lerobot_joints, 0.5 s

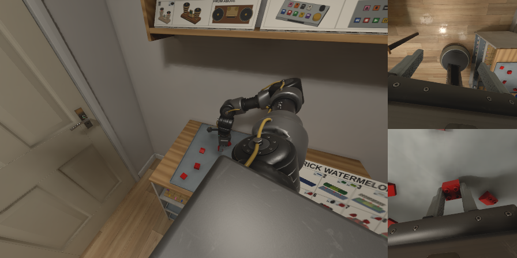R joints 62 93 -94 106 -59 -7 70, 275 -609 57, 0 0 -100, 52 -85 0, 30. L joints 137 6 -134 67 -79 56 138, 585 185 483, 0 0 -100, 0 -100 0, 110. Torso joints 808. Base. Head -54 41. Camera 99 -69 692, 44 -61 -66, -81 -58 0
{"right_j1.pos": 61.9, "right_j2.pos": 92.9, "right_j3.pos": -94.0, "right_j4.pos": 105.8, "right_j5.pos": -58.6, "right_j6.pos": -6.9, "right_j7.pos": 69.6, "right_grip.pos": 28, "left_j1.pos": 136.7, "left_j2.pos": 5.9, "left_j3.pos": -133.6, "left_j4.pos": 67.5, "left_j5.pos": -78.8, "left_j6.pos": 56.1, "left_j7.pos": 138.4, "left_grip.pos": 100, "t1.pos": 808.1, "forward.pos": 0.0, "left.pos": 0.0, "turn_left.pos": 0.0, "pan.pos": -54.4, "tilt.pos": 41.3}

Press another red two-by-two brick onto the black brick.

{"right_j1.pos": 66.6, "right_j2.pos": 107.1, "right_j3.pos": -100.3, "right_j4.pos": 106.4, "right_j5.pos": -56.5, "right_j6.pos": -2.1, "right_j7.pos": 60.7, "right_grip.pos": 0, "left_j1.pos": 136.6, "left_j2.pos": 6.5, "left_j3.pos": -133.0, "left_j4.pos": 68.2, "left_j5.pos": -78.6, "left_j6.pos": 55.3, "left_j7.pos": 139.0, "left_grip.pos": 100, "t1.pos": 810.8, "forward.pos": 0.0, "left.pos": 0.0, "turn_left.pos": 0.0, "pan.pos": -54.3, "tilt.pos": 41.3}
